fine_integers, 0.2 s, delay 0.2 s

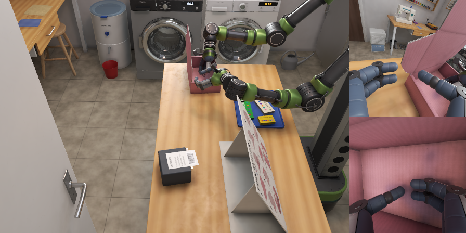R 696 -61 11, 21 34 -92, 20 -93 -30, 9, tips 0 -14 129, 12 13 131, -12 12 131. L 731 129 146, 80 -49 -34, -44 -87 21, 34, tips 0 26 130, 12 -25 130, -12 -25 130. Base. Camera 794 1318 1025, 3 -72 -69, -100 -4 0
69637,-6064,1069,-27790,-2275,-3448,928,0,-1385,12929,1152,1301,13073,-1151,1206,13081,73092,12872,14638,22438,-3612,14730,3393,0,2595,12953,1151,-2508,13019,-1151,-2506,13025,0,0,0

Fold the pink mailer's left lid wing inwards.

69441,-5777,-667,-27497,-2257,-3369,1639,0,-1457,12952,1151,1261,13099,-1151,2672,13877,77745,12963,14525,21240,-4218,14968,3402,0,2600,12949,1152,-2518,13014,-1152,-2516,13020,-1,3,1
